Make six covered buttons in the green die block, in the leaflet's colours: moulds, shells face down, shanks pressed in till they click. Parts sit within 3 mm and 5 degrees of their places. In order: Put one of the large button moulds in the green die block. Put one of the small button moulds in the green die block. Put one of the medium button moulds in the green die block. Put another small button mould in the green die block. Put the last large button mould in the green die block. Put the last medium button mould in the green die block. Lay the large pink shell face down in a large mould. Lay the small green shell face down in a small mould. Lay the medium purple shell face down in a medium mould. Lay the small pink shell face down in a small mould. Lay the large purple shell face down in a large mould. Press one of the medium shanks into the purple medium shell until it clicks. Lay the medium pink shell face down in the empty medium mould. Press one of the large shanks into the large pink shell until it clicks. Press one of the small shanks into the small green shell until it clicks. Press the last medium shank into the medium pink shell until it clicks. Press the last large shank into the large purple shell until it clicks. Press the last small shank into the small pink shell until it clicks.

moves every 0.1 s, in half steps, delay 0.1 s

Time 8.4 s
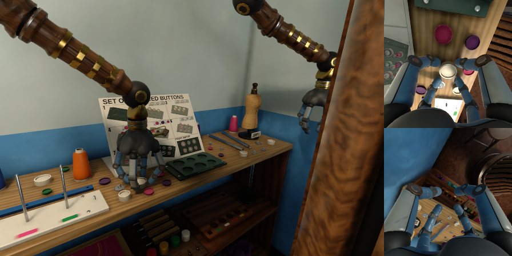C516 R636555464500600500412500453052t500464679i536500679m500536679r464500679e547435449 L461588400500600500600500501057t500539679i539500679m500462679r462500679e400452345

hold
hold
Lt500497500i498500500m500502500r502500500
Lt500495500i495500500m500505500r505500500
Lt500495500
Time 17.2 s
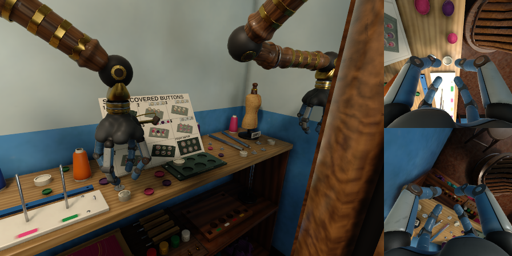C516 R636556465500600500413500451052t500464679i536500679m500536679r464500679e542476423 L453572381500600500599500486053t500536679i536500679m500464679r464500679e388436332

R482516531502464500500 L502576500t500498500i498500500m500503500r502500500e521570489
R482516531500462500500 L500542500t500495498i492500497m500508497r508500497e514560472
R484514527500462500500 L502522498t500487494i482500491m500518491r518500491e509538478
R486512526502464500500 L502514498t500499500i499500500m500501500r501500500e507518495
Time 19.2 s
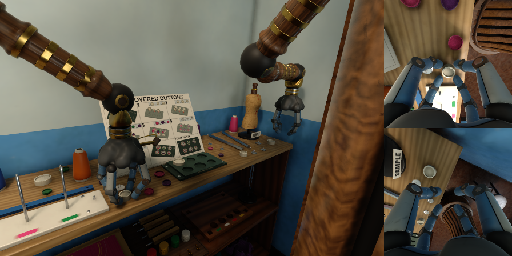C516 R621567496500600500526500403052t500464679i536500679m500536679r464500679e553488417 L454588382500600500599500486045t500533679i532500678m500468679r467500679e392452328

R500500502500468500500 Lt500495500i496500500m500504500r505500500
R500500502500464500500
R500500502500462500500 Lt500495500m500504500r505500500
R501500504500462502500 Lt500495500i496500500m500505500r505500500
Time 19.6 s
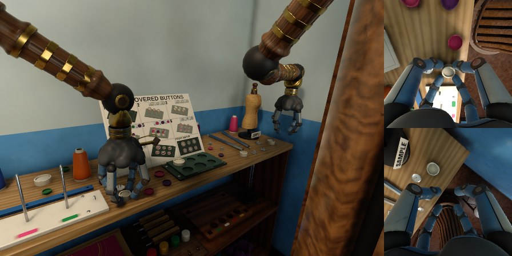C516 R620567497500600500548500412052t500464679i536500679m500536679r464500679e554490416 L454588381500600500599500486038t500528679i529500678m500470679r471500679e392452328

R500500502500464502500 Lt500495500i496500500r505500500
R500500500500464500500 Lt500495500i496500500m500505500r505500500
R500500502502464500500 Lt500501500i495500500m501500500r501500500
R500500502500464500500 Lt500498499i497500499m500504498r504500498
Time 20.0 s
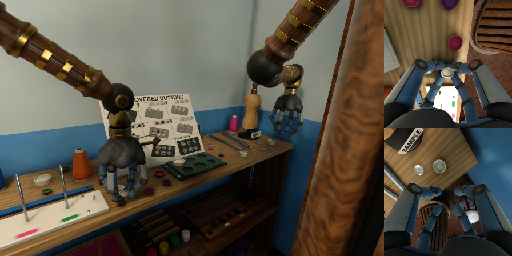C516 R620567498500600500571500430052t500464679i536500679m500536679r464500679e558493414 L454588381500600500599500486031t500524679i526500679m500473679r475500680e392452328

R500500502500464500500 Lt500497498i497500498r505500497
R500500502500464502500
R500500502500462502500 Lr504500498
R500500502502462500500
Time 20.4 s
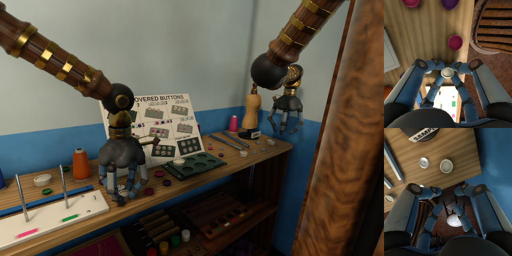C516 R620567498500600500588500453052t500464679i536500679m500536679r464500679e561495413 L454588382500600500599500486031t500524679i526500679m500474679r475500679e392452328

R500500502502464500500
R499500504500464500500
R499500506500464502500
R498500510500464502500
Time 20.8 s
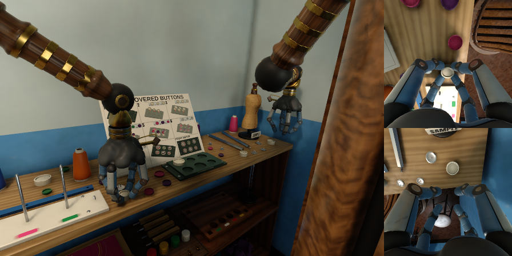C516 R620568500500600500598500480052t500464679i536500679m500536679r464500679e564497411 L454588381500600500599500486031t500524679i526500679m500474679r475500679e392452328

R498502512500464500500
R496502513500464500500
R494502515500464500500
R495504519502462500500
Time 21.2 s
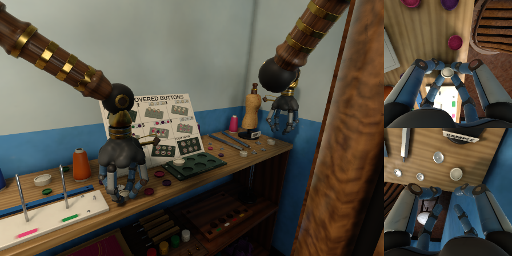C516 R619568503500600500600500509052t500464679i536500679m500536679r464500679e567498412 L454588382500600500599500486031t500524679i526500679m500474679r475500679e392452328

R493504523502462500500
R492504526500464500500e508486523
R488504530500464502500
R487504534502464502500
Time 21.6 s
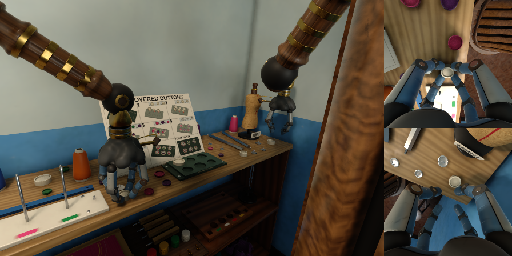C516 R617570509500600500593500537052t500464679i536500679m500536679r464500679e570497415 L454588381500600500599500486031t500524679i526500679m500474679r475500679e392452328

R489504532502466500500
R494502517500480500500
R499498504
R500496498502500500500
